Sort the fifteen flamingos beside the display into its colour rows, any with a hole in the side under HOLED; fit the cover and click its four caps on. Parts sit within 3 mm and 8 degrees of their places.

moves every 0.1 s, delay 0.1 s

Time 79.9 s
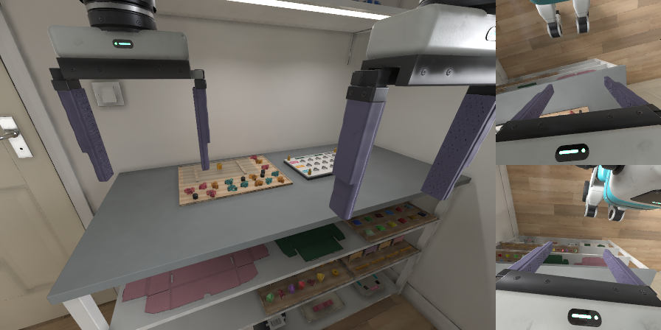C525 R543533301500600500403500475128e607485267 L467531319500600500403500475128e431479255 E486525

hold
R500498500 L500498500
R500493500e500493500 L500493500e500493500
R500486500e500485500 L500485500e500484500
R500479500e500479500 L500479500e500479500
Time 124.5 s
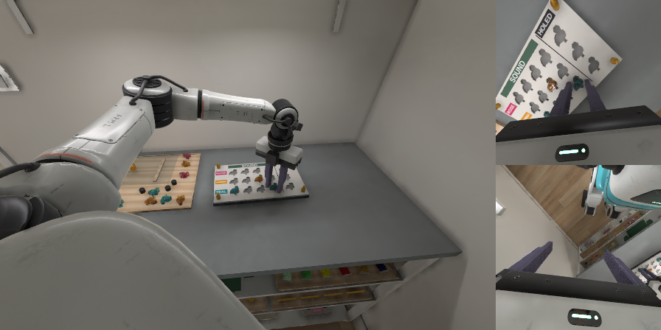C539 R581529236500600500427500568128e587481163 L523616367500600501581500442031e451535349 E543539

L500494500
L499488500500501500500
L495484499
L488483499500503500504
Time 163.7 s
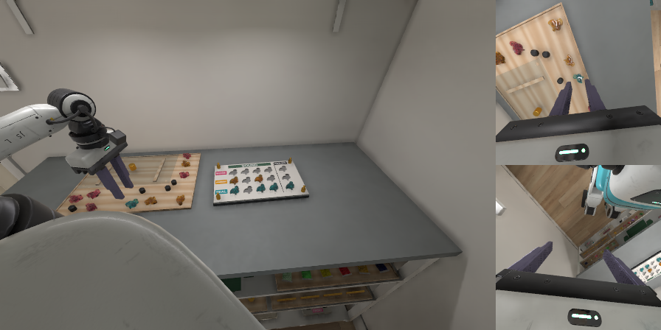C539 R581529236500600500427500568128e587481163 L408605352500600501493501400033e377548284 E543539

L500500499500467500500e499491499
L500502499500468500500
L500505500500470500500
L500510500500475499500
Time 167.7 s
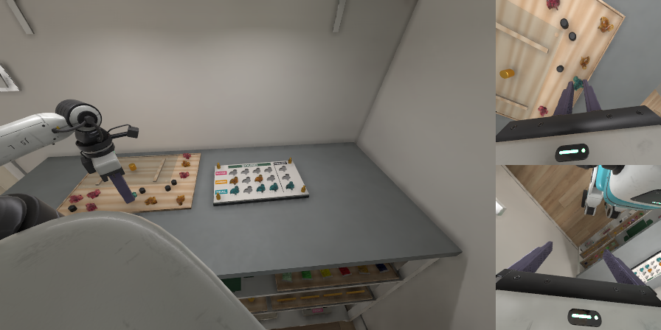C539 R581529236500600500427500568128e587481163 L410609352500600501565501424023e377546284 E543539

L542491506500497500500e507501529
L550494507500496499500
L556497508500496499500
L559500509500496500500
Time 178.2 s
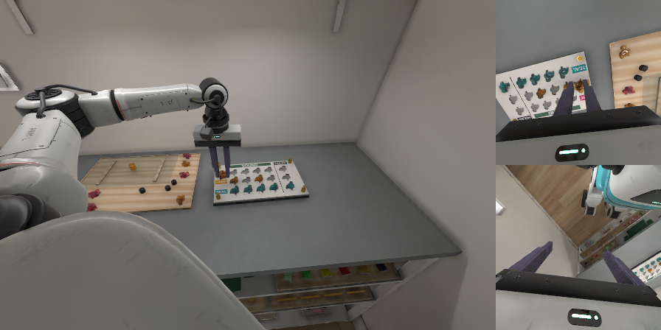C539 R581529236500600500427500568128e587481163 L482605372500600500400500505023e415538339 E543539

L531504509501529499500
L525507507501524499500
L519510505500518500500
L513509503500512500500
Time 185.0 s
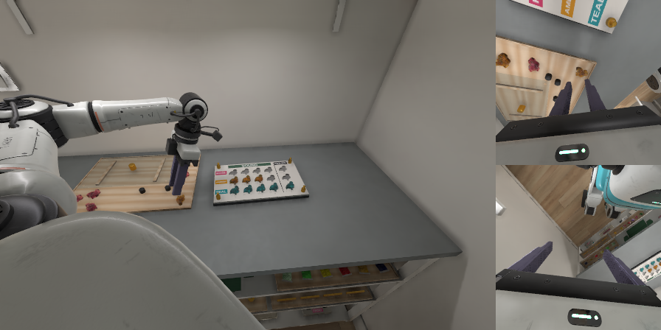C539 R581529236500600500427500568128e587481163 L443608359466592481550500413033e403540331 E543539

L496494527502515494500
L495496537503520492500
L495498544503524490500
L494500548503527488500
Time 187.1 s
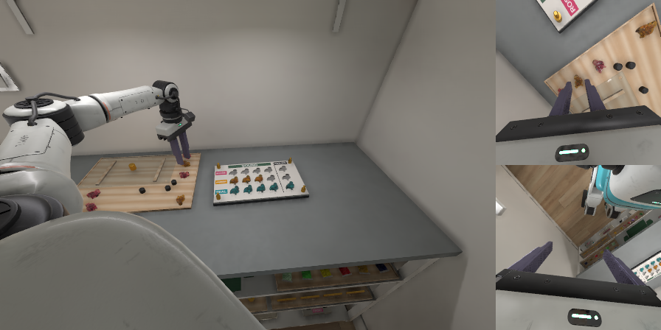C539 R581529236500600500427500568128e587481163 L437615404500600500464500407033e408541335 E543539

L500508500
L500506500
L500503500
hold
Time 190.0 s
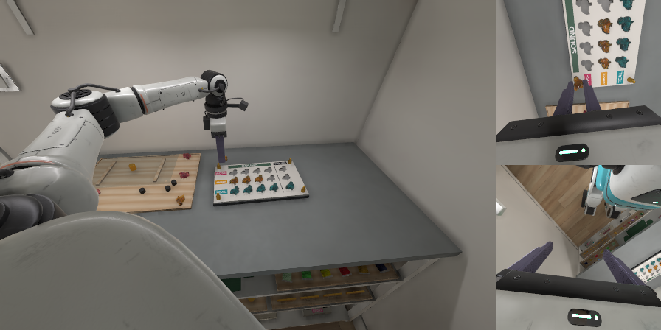C539 R581529236500600500427500568128e587482163 L480605394500600500521501402023e424539344 E543539

L555500487500478499500e537500511
L556500488500479499500e540500509
L556500488500479500500e543500507
L555500487500478500500e544500504
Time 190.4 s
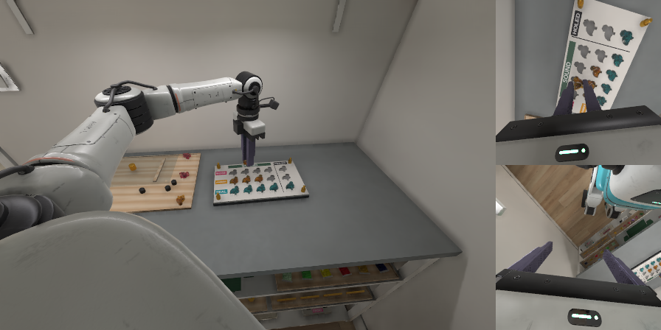C539 R581529236500600500427500568128e587482163 L504605388500600500551500414023e441539348 E543539

L551502488501480499500e541501502
L545505490501483499500e539501500
L535508492500486500500
L527509494500489500500
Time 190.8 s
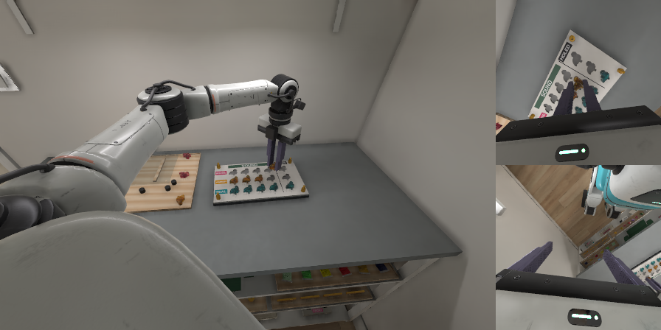C539 R581529236500600500427500568128e587482163 L526606383499600500574500433023e460539349 E543539

L519510496500493499500
L512509498501495499500
L506506499
L503503499500499500500
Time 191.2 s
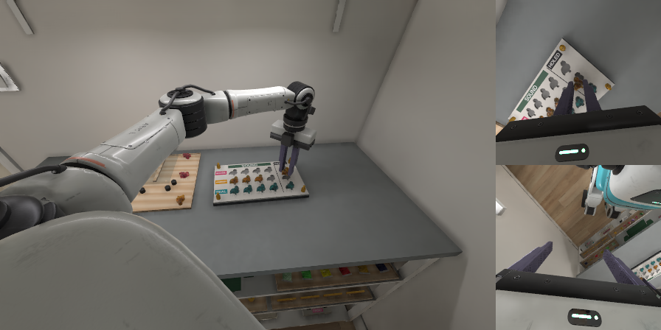C539 R581529236500600500427500568128e587482163 L536610381500600500582500443023e468541348 E543539

hold
hold
hold
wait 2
L499504501
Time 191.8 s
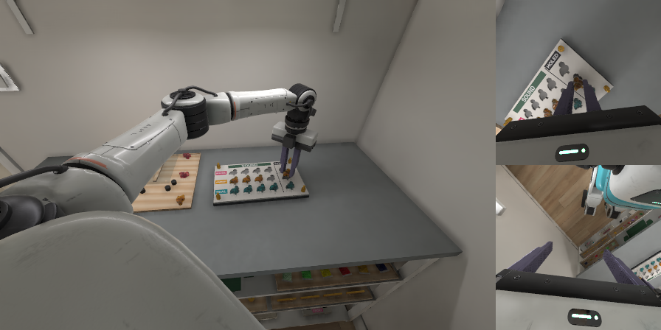C539 R581529236500600500427500568128e587482163 L536611381500600500583500444023e469541348 E543539

L499507501
L499509501
L500508501
L500506500
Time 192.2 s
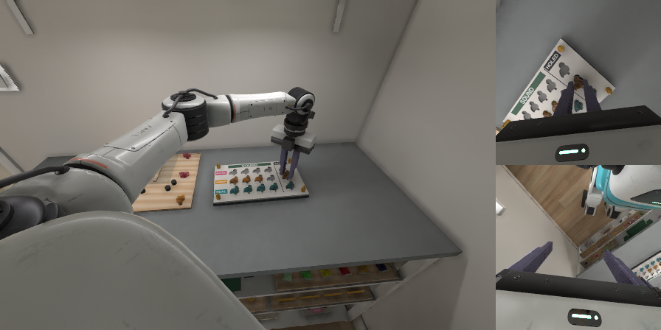C539 R581529236500600500427500568128e587482163 L536614381500600500583500444023e469542348 E543539

L500505500
L500505500
L499505500
hold
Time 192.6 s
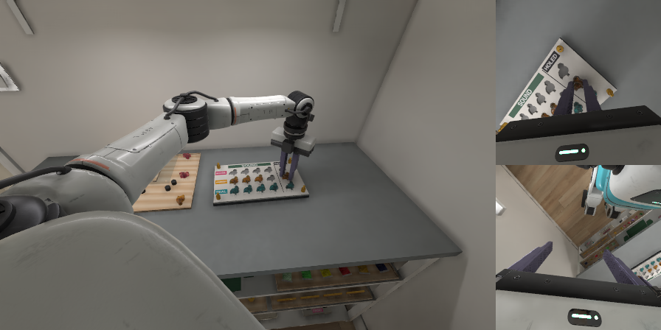C539 R581529236500600500427500568128e587482163 L536616381500600500583500444023e469543348 E543539

hold
L499501500500501500510
L499501500500501500506
hold
hold
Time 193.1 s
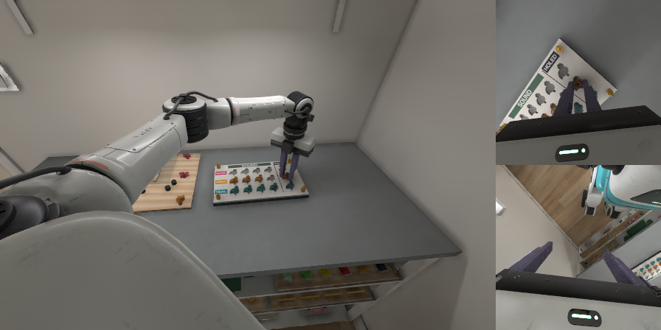C539 R581529236500600500427500568128e587482163 L536616381500600500582500443023e469544348 E543539

hold
hold
hold
hold
L501496500
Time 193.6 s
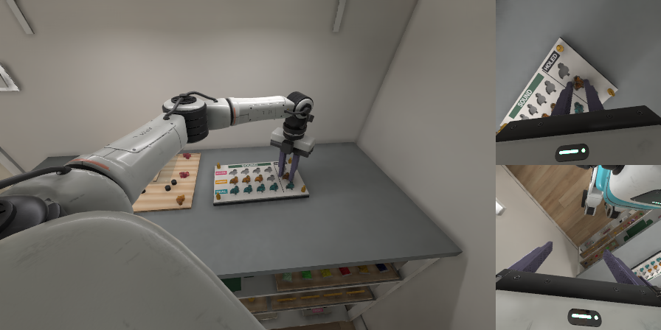C539 R581529236500600500427500568128e587482163 L536616381500600500582500443029e469544348 E543539

L501491500
L498486499500501500500
L494483498500504500500
L488483497500510500504
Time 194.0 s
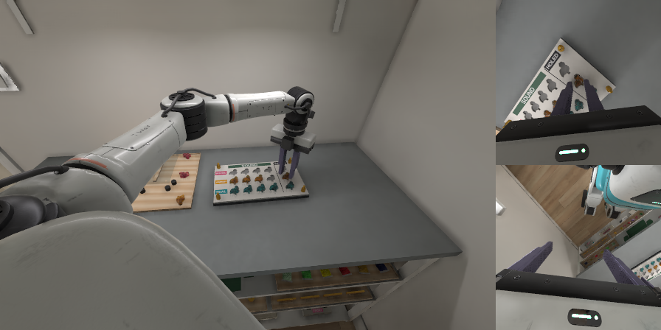C539 R581529236500600500427500568128e587482163 L535612381500600500581500442029e468542348 E543539

L481485495500516500500
L473489493500522500500
L465492491500528500500
L459495489500533500500
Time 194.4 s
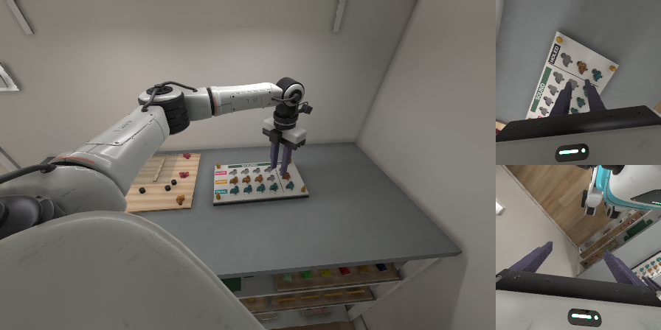C539 R581529236500600500427500568128e587482163 L526606378500600501562500422033e458539349 E543539

L456498488499535501500
L455500488499536501500
L455500488499537501500
L455500488499537500500
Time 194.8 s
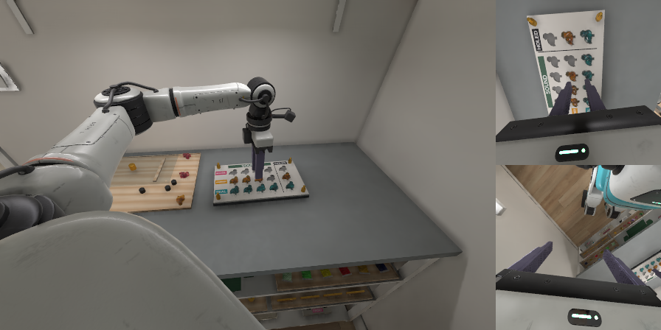C539 R581529236500600500427500568128e587482163 L506605373500600501513501401033e438539348 E543539

L455500488499537500500
L455500488499537501500
L455500488499537501500
L455501488499537501500
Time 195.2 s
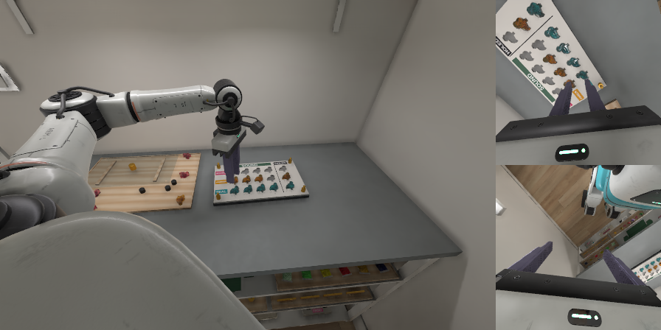C539 R581529236500600500427500568128e587482163 L487605368501600501458501409033e419540341 E543539

L455501488500537500500
L455500488500537500500
L455500488499537501500
L457502488499536501500
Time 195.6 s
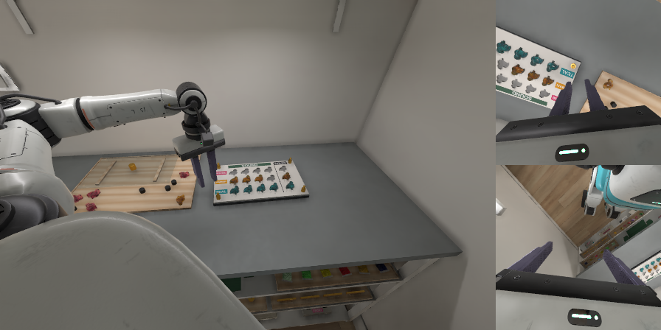C539 R581529236500600500427500568128e587482163 L467605363501600501416501445033e401539329 E543539

L461505489500533501500e474500470
Re499501500 L467509491500528501500e480502474
L474513493499522500500e486501481
L481515496499515500500e491499487
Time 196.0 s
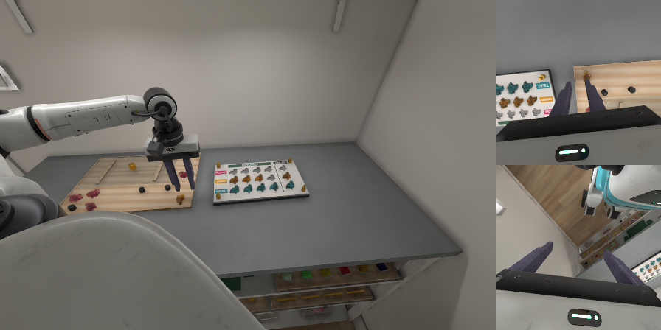C539 R581528236500600500427500568128e587482164 L451607358501600500401501488033e390538316 E543539

L487515497500510501500e493500492
L493512498500506501500
L497507499500503500500
L498503500
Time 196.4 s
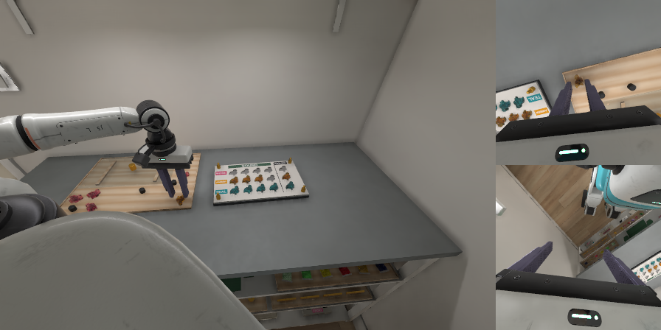C539 R581529236500600500427500568128e587482163 L446614357500600500400500502033e387539312 E543539

hold
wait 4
L501503500500499500500
L501506501501497500500
L501508501
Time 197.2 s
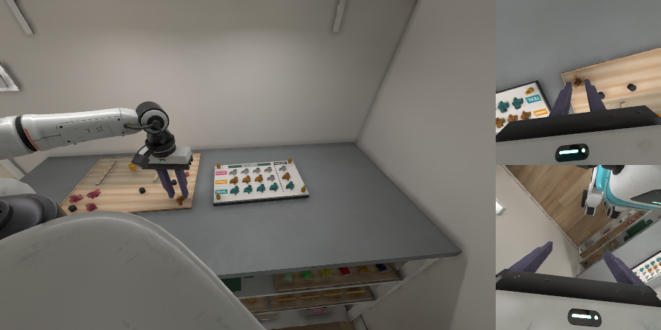C539 R581529236500600500427500568128e587482163 L446615357500600500400500502033e387539311 E543539

L500508500
L500506499
L500504500
hold
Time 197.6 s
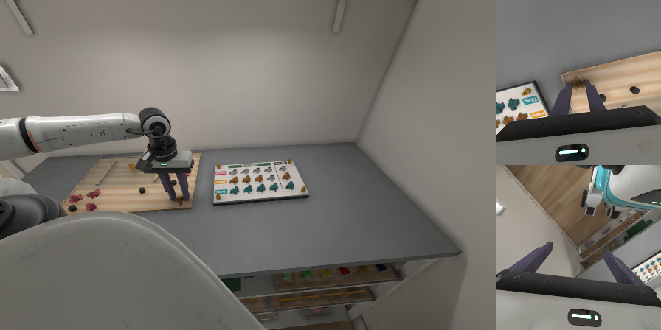C539 R581529236500600500427500568128e587482163 L446618357500600501400500499033e387539312 E543539

L500500500
L500499500500500500467
hold
L500500500
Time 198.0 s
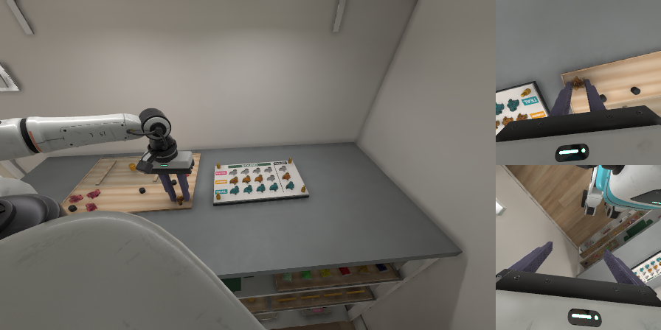C539 R581529236500600500427500568128e587481163 L446618357500600501400500500033e387539312 E543539

hold
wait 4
L500497500
L500494500
L500488500
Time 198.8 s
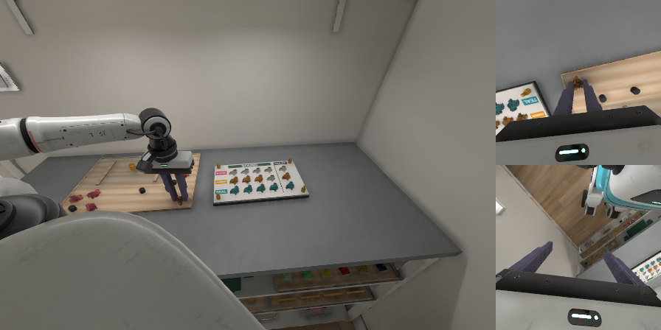C539 R581529236500600500427500568128e587482163 L446618357500600501400500500023e387539312 E543539

L501484500
L503482501500497500500
L507483502500493500500
L514486504499487500500
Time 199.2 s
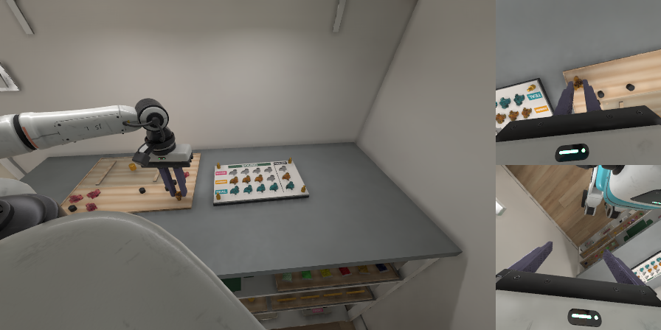C539 R581529236500600500427500568128e587481163 L446611358500600501400500498023e387538311 E543539

L520488506499482500500
L526491508500475501500
L532494509500469500500
L536497510500466500500
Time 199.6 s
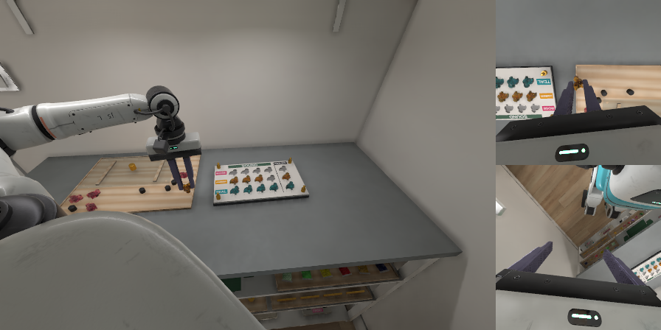C539 R581529236500600500427500568128e587481163 L455606360500600500404500471023e392539319 E543539

L538499511501465500500
L538501511501464500500
L538501511501463499500
L538500511500463499500
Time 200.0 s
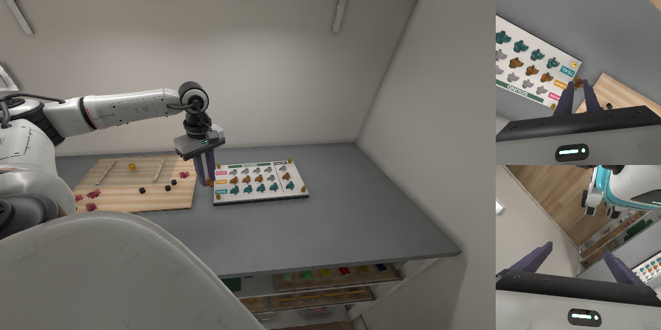C539 R581529236500600500427500568128e587481163 L471605365499600500432499427023e404539332 E543539

L538499511500463500500e532498522
L538500511501463500500e533497520
L538500512501464500500e534499518
L538500511501464499500e535500515
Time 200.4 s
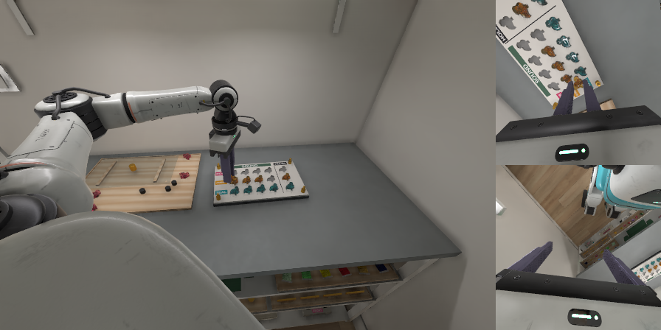C539 R581529236500600500427500568128e587482163 L488606369499600500481499402023e419540341 E543539

L538500511501463499500e535500513
L538500511501463500500e536500511
L538500511500464500500e538500510
L535502510501467500500e535500506
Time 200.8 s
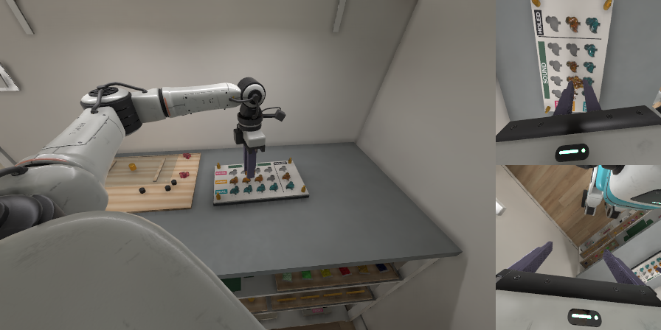C539 R581529236500600500427500568128e587481163 L504605374499600499536500407023e435539347 E543539

L531505509501470499500e530500505
L525508507501476499500e524502502
L519509506501482499500
L512510504501488500500
